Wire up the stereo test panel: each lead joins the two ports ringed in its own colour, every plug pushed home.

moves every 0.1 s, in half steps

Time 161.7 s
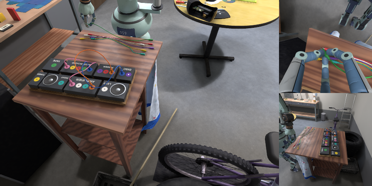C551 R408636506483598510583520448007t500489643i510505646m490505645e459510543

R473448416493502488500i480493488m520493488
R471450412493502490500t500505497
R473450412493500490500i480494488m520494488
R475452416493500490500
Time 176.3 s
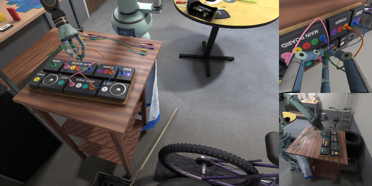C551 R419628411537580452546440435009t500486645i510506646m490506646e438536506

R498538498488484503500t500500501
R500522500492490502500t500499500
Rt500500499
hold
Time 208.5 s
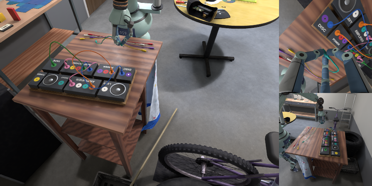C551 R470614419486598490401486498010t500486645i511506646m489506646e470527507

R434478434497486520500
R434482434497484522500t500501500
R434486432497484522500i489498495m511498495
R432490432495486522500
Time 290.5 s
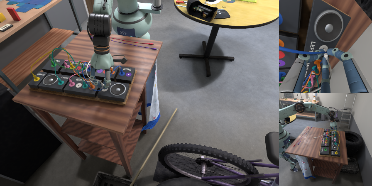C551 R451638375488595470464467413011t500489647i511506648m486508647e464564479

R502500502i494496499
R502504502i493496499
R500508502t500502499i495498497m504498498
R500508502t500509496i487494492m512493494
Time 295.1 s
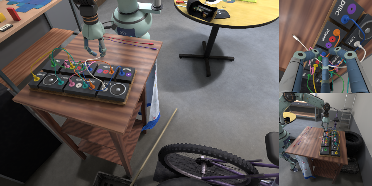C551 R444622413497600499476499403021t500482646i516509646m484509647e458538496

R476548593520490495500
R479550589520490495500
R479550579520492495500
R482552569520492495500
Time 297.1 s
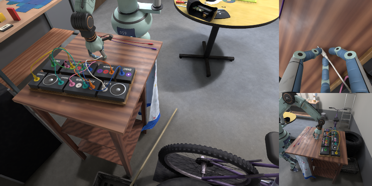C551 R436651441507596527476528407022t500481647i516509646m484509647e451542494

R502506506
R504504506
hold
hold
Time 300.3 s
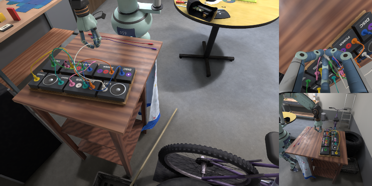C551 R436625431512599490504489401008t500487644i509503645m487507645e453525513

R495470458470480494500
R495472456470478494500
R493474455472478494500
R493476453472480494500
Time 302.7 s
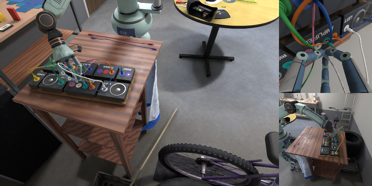C551 R419634383535577447538436433007t500489644i509502645m487507646e435558490

hold
hold
hold
R498508498504498498500
R498514498508498498500
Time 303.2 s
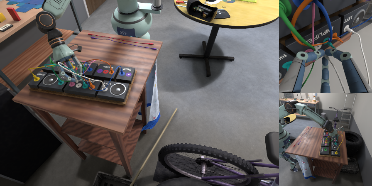C551 R419635383536577448538437432007t500489644i509502645m487507646e434559489

R498512498506498500500
R500504500
hold
hold
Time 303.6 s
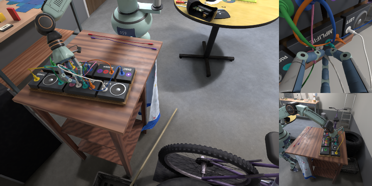C551 R419636383536579450539439431007t500489644i509502645m487507646e434561488

hold
hold
R500502500504500500500
R500504500506500500500
R500506500
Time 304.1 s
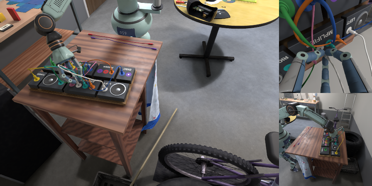C551 R419637383536580453539441429007t500489644i509502645m487507646e434562488

R500506498
R500508500
R500510500
R500510500m509495496
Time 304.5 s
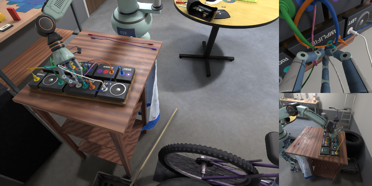C551 R419638383536580452539441430007t500490644i509502645m487507646e434563487

R500510500
R500510500i491498496
R500508498502500500500
hold
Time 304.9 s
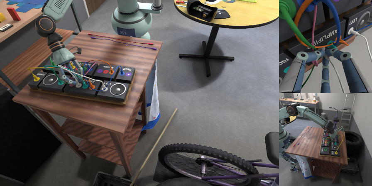C551 R419639383536581453539441429007t500490644i509502645m487508646e434563487

hold
hold
hold
R500512500t500503499i490496495m511493495
R500516500500498500500t500507497i485494491m516490491
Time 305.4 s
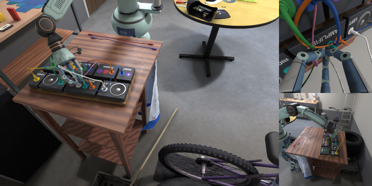C551 R419639383536581453539441429006t500491644i508502645m487507646e434563487

Rt500507496i484493490m517490490
R502508498t500507496i484493490
hold
hold
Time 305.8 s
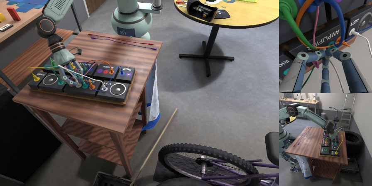C551 R419640383536581453540441430005t500492643i508502645m487507646e434564487

R500504500t500506497m517490490
R500502500t500503499i489496494m513493493
R500500498t500496502i499502499m505498498
R500500498502500502500t500492503i506506501m499501500
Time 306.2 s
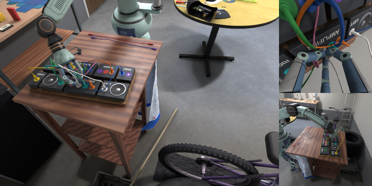C551 R419640383536581453540441429005t500491643i508502645m487507646e434564487

R502498496509502511500t500491503i507507502m498502500
R504496494519502519500t500492503i506507502m498501500
R504494494523502523500t500494502
R500492494521504523500i501501500
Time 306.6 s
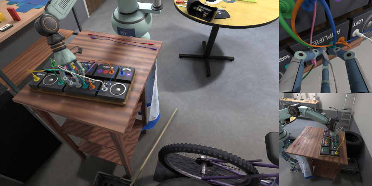C551 R419639382525589463545455423020t500481647i516509647m485509646e437566484

R500494496513502515500
Ri499499500
Rt500501500
hold
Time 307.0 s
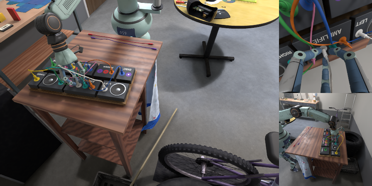C551 R419639382519593468547463420020t500480647i515509647m485509646e439569482

Rt500507499i496497500m504498500
Rt500507499i495497500
R498498500t500507499i495497500m504498500
R498498502t500506500i495497500m504498500
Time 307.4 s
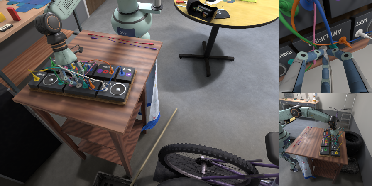C551 R419638382519593468547463420010t500487647i511506647m488507647e439569483

Rt500500499i495497500m504497500
Rt500505498i494496497m506496497
R500502502500502500500t500513494i484491490m515491491
R498506502t500519490i477487483m522488484
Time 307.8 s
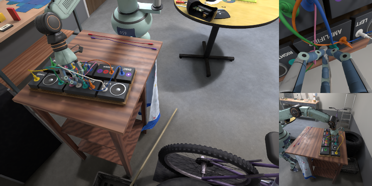C551 R419638383519593468546463420006t500489647i509505647m490506647e439568483

R500508500t500520489i476487482m524487483
hold
Rt500518490m523487484
R500506498
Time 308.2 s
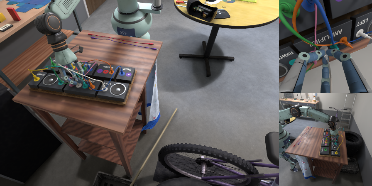C551 R419639383519593468546463420005t500490646i509505647m490506647e439568483

hold
hold
R500512498500498500500
R500518498
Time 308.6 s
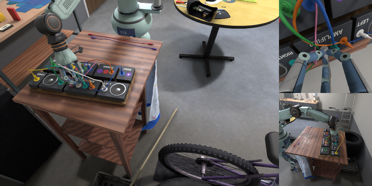C551 R419639383519593467547462420005t500490646i508505647m490506647e439568483

R500520500
R502524498
R502524498
hold
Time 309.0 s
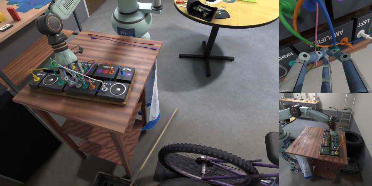C551 R418640383519592467547462420005t500492645i508507647m490507647e439568483

hold
R502524498
R500526498
R500522498
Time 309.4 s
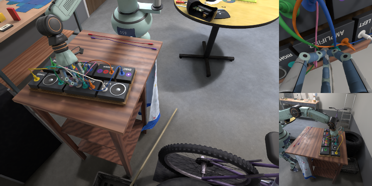C551 R419641383519593467547462420005t500492645i509507647m490508647e439568483

hold
hold
R500510498t500513492i479486485m520486485
R500502498t500504497i490492493m510492493
R500502500t500493500i503500498m498499498
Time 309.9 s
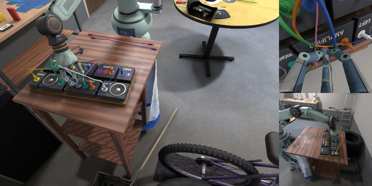C551 R419640383519593468547462420006t500491645i509506647m490507647e439569483

R500498500502500500500t500491501i507503500m494502500
R498472502t500490501i507503500m494503500
R498446504t500492502i506503501
R498446504t500495501i502501500
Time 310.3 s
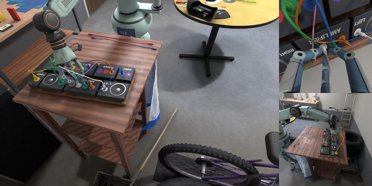C551 R418635383519593468547463420022t500480646i516509647m484509646e439567483

R500462502t500500501m500500501
R500484502t500502500
hold
R500500500
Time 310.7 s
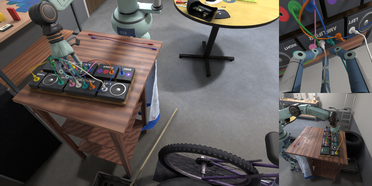C551 R418629383519593468547463420022t500481647i516510646m484510647e439566484

hold
hold
R492480496
R481458489
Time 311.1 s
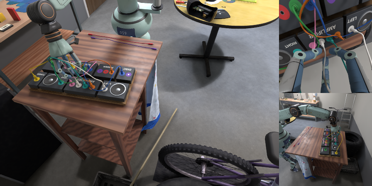C551 R417626383519593468547463420022t500481647i516510646m484509647e439567484

R479456489
R488476495e485576479
Re493544490
R502498500
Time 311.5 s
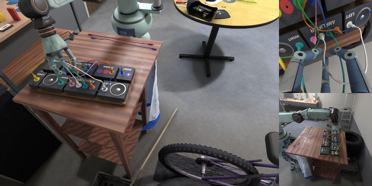C551 R415621382519593468547463420022t500481647i516510646m484509647e436580480

hold
R500500500
hold
hold
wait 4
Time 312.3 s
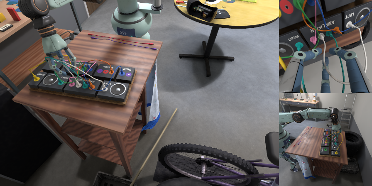C551 R415621382519593468547463420022t500481647i516510646m484509647e436580480

R510496507
R519490517
R525484524
R524486528
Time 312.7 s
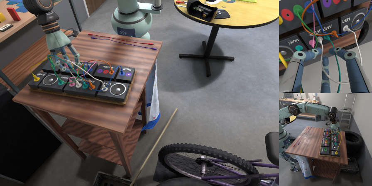C551 R419619385519593468547463420022t500481647i516510646m484509647e439563485

R529476546
R532462570
R527454588502498502500
R518456593506494504500
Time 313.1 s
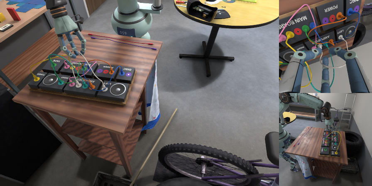C551 R425611401518593468548464420022t500481647i516510646m484509647e445540498

R510470593509486509500
R504486594513480513500m500500499
R498496600515478515500m504497498
R490498604515480517500m510492495
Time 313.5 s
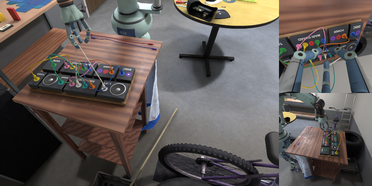C551 R426610420513597480562476426036t500481647i516510646m469523652e449528511

R479498609513480517500m518485493
R473502611511482517500m522480490
R469510608511482517500m524475489
R469516606511482517500m524470487
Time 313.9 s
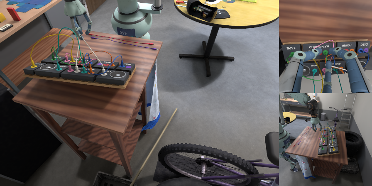C551 R421613442503599490575491435032t500481647i516510646m476523649e453520522

R471522608513482517500m523469486
R480526601513482517500m508489495
R490534592515480517500m495505505
R497542588517478517500m491510508
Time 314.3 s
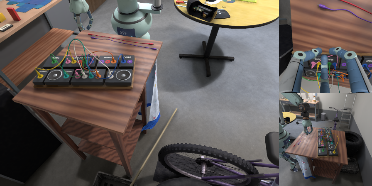C551 R417619465492600499584507447017t500481647i516510646m490503643e456514532

R499552586515478517500m493508505
R501558580513480517500m496504502
R506562572513482515500m498502501
R508564565513482515500
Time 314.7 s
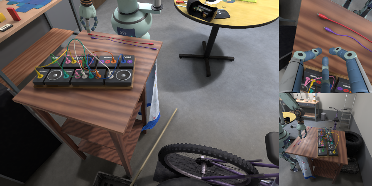C551 R418632482479598506590521462021t500481647i516510646m485509646e459513537

R509560557511486511500
R507554547508492506500
R506542536504496504500
R505530524
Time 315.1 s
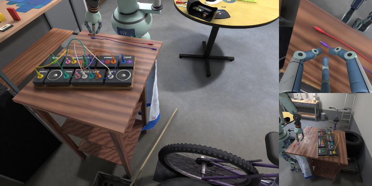C551 R419643492474596509591528468021t500481647i516510646m484509647e458514534

R503516512
hold
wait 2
R498502500
R492508504
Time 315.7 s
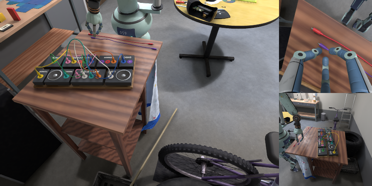C551 R419645493474596510591528468021t500481647i516510646m484509647e458514533

R486516507498500500500
R488520505
R494520502
R500520500
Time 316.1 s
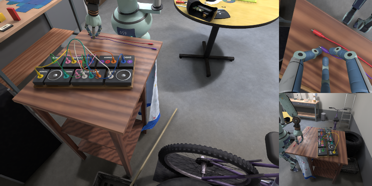C551 R417648494474596509591527468021t500481647i516510646m484509647e456515531

R500520502
R496512502
R494506502
R492504504
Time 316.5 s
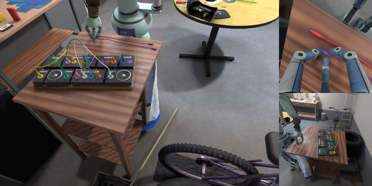C551 R416651494474596509591527468020t500482646i516509646m485509647e454516528

R492504504
R494504502
Rm499500500
hold
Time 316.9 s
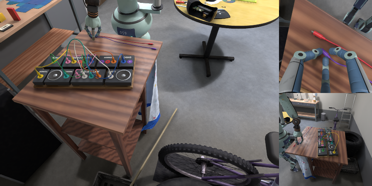C551 R415651494474596509591527468020t500483646i516509646m485509646e454516528

Rt500498501i500500501m498500500
R498504502i496498500m503498500
R496504502
R494502502502500500500i496498500m504498500
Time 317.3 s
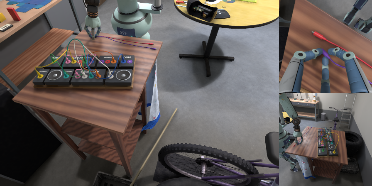C551 R415651494474596509591527468017t500483646i513508646m486508646e454516528

R494502502i496498500m504498500
R494504502i496498500m504498500
R496502502t500501500i499499500m501500500
R496500502t500505498i496498498m504498498
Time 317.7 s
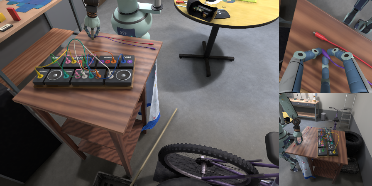C551 R414651495474596509591528468014t500481647i511507647m488506647e454517528

R498494502t500507497i494496496m507496496
R500482500i493496496
R500466500i492496496m508496496
R500458500t500503499m508497496
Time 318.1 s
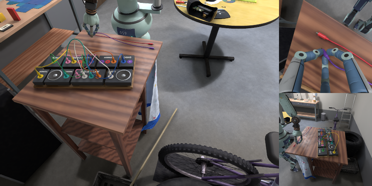C551 R414646495474596509591528468010t500485645i511505646m489505646e455515532

R500472500i492497496m508498496
hold
Ri492498496
hold
